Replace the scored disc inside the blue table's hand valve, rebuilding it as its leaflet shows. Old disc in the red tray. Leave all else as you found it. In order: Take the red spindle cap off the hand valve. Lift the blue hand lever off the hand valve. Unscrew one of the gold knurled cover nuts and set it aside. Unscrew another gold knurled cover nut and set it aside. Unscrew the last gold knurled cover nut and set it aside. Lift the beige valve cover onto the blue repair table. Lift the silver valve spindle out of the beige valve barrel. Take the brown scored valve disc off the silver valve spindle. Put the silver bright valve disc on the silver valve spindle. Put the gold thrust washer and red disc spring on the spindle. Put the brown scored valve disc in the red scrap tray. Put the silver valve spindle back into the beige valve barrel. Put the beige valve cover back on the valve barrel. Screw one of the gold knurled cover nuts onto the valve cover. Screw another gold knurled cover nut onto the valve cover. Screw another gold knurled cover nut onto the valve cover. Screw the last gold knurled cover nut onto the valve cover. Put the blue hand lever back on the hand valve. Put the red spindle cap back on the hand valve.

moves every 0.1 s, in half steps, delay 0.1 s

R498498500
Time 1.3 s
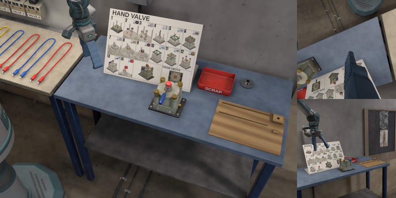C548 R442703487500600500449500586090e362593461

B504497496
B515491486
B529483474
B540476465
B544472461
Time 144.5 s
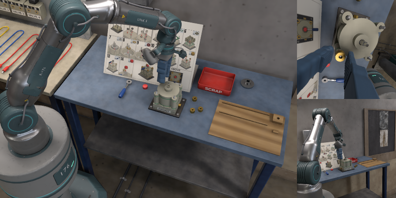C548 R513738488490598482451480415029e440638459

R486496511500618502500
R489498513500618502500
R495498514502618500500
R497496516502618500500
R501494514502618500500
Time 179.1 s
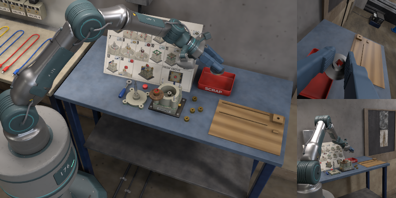C548 R572726494579556474474493404025e449649467

R366486458500536502500
R366490458500536500500
R364492459500536500500
R364494459498538502500
R364494460500538502500
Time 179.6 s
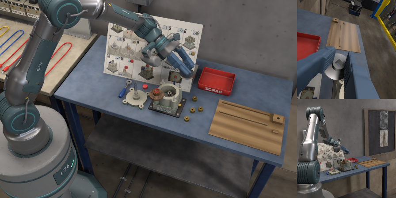C548 R537723484568555452446493416025e432635466

R364496460500536502500
R364498460500536502500
R370504464498536502500
R390514469498532502500
R419518478500524502500
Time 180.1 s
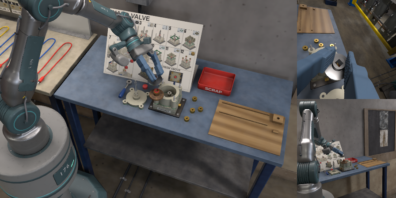C548 R504724474551555434424493436025e419628464

R457512488500514502500
R484502495
hold
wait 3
R500498500
hold
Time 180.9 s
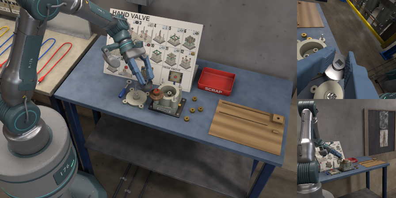C548 R496726472544556430419492443025e417628465

hold
hold
R475498517502502500500
R454500536
R444504547502504502500
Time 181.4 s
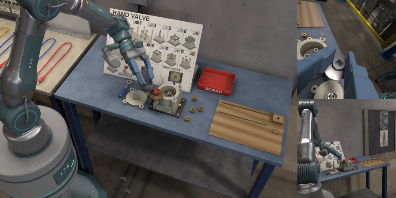C548 R495726473544556430418492443024e417628465

R448512543504504502500
R467522526
R486530507
R498534498
R498532498
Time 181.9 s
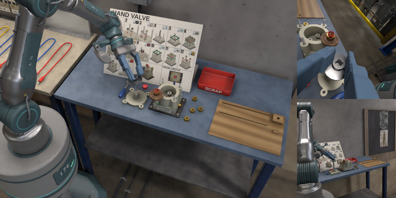C548 R486731481542558430417493444025e415630471

R496534500
R498536500
R498534498
R498528498
R496518500
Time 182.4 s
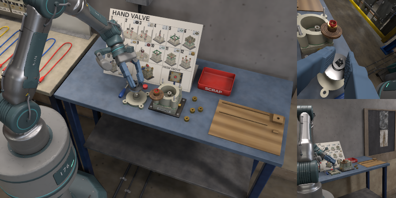C548 R486741481542558430417493445025e419634475

R496512500
hold
R498500498
hold
hold
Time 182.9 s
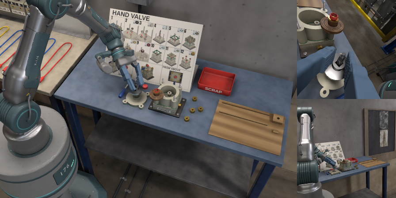C548 R486745481542558430417493445025e420635477

R498508500
R498518500
R498518500
R498512500
R498504498
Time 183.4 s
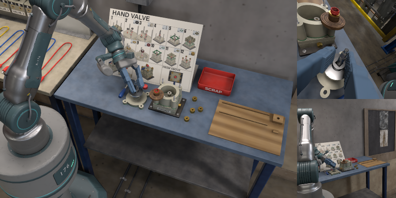C548 R486748481542558430417493445025e422637479

hold
hold
hold
R496498500500500500510
R496498500500500500509
hold
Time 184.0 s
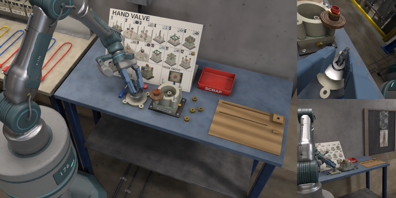C548 R486749481542558430417493445026e422637479

hold
R498490498
R496476496
R494460496
R496444496
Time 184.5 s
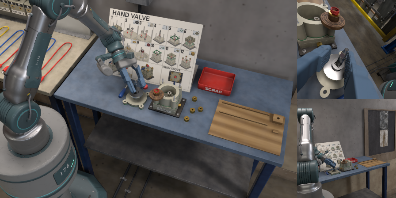C548 R485747481542558430417492445034e421636478

R498432498
R498422498
R500424492500504500500
R509434480502512502500
R511458473508530504500
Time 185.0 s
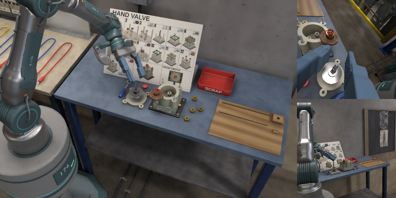C548 R485730481541558430417493445034e415629470

R503484476514550507500
R497500482520564507500
R495504484522572507500
R493502486524574503500
R494504490526576501500
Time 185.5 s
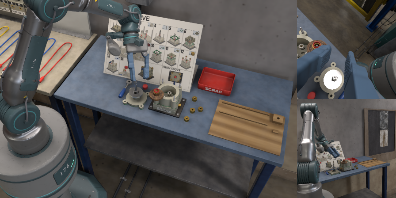C548 R487726475505570429401493486034e423631466

R496504492528580495500
R502504494530586491500
R506502496527592487500
R510502498523596485500
R514500499514602489500
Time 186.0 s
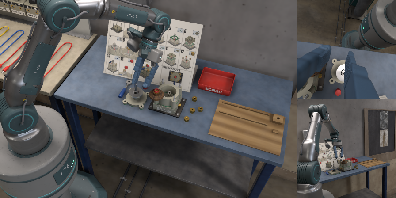C548 R487727473465586462418492557034e433633456

R516498501502606500500
R520496501498606510500
R522496499499604514500
R524494497501602514500
R528494497505600514500
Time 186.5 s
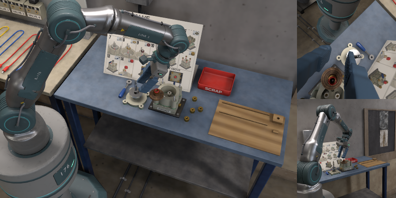C548 R493727474449586508499490600034e440634445

R530494495507598512500
R534494490508594510500
R533494488510590508500
R533496486510588506500
R529500485518572507500
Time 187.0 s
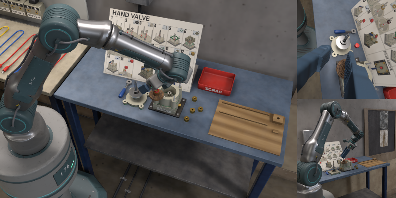C548 R502727472468579552577490563034e438631433

R523500485535550510500
R519504485547532510500
R515504487550522506500
R510504490552518501500
R508504492552518501500
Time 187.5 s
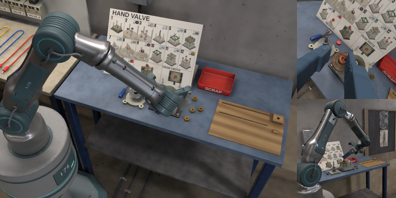C548 R508728469491555583597487520034e439633423

R506508492552518499500
R504508492552516496500
R504508490548516494500
R502506492542514494500
R500504494530510497500
